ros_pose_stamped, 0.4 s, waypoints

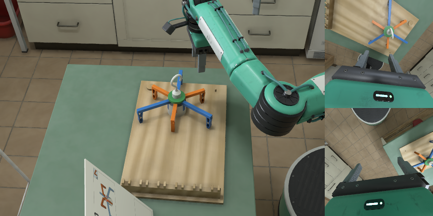R 497 20 1118, 0 0 -100, 0 100 0, 110. L 583 346 1095, 0 0 -100, 59 -81 0, 60. Camera 193 1358 2032, 31 -62 -72, -90 -42 -3
right_pose: {position: {x: 0.4974, y: 0.0196, z: 1.1181}, orientation: {x: 0.000, y: -1.000, z: 0.001, w: 0.001}}
right_gripper: {position: 0.1100}
left_pose: {position: {x: 0.5832, y: 0.3457, z: 1.0948}, orientation: {x: -0.952, y: -0.308, z: 0.000, w: 0.001}}
left_gripper: {position: 0.0598}

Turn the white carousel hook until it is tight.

finished: true
